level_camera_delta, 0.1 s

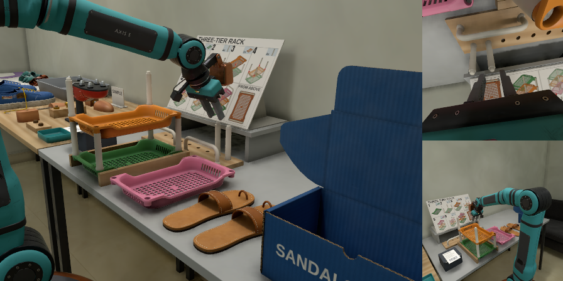R 17 267 1152, 37 85 37, -71 0 70, 32. Base. Camera 1195, 0 29 96, 100 -1 0

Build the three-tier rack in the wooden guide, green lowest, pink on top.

R502514503 B500500500
